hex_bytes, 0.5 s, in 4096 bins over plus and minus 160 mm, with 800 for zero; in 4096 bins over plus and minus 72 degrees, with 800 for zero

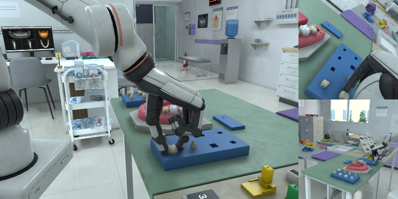R 51 251 475, 0 100 0, 96 0 28, 8, tips 22 44 177, 22 84 179, 9 62 105, -14 57 94, -30 55 84. Base. Camera 301, -1 28 96, 100 2 0

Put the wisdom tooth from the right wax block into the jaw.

801803695800800800FFF80E88D7CC81276C7CA8027F47938027F67A180981B7B0800800800
